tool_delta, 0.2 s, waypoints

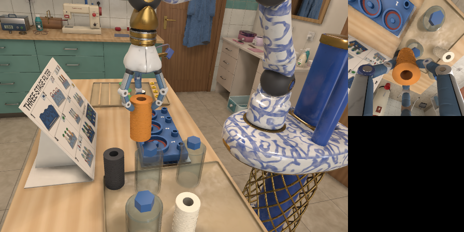R -60 271 545, 0 100 -1, 30 0 -95, 48, tips 0 -32 146, 28 16 146, -28 17 146. Base. Camera 552, 4 49 87, 100 -9 0

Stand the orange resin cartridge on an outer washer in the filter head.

R517440510501501500485t500512496i484491494m516491494 B500500500
